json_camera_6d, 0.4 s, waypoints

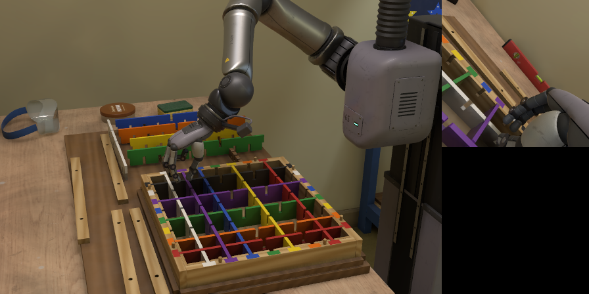R -76 58 1193, -9 93 36, -96 1 -28, 11, tips 13 27 104, 20 51 105, 5 51 105, -8 34 55. Base. Camera 636, 0 -92 -40
{"arm": {"position": [-0.076, 0.058, 1.193], "rotation": [0.268, 0.369, -0.890, -0.959, 0.014, -0.283], "gripper": 0.011, "thumb": [0.013, 0.027, 0.104], "index": [0.020, 0.051, 0.105], "middle": [0.005, 0.051, 0.105], "ring": [-0.008, 0.034, 0.055]}, "base": [0.000, 0.000, 0.000]}

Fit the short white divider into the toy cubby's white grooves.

{"arm": {"position": [-0.172, -0.002, 1.330], "rotation": [0.277, 0.376, -0.884, -0.958, 0.033, -0.286], "gripper": 0.011, "thumb": [0.013, 0.027, 0.104], "index": [0.020, 0.051, 0.105], "middle": [0.005, 0.051, 0.105], "ring": [-0.008, 0.034, 0.055]}, "base": [0.000, 0.000, 0.000]}
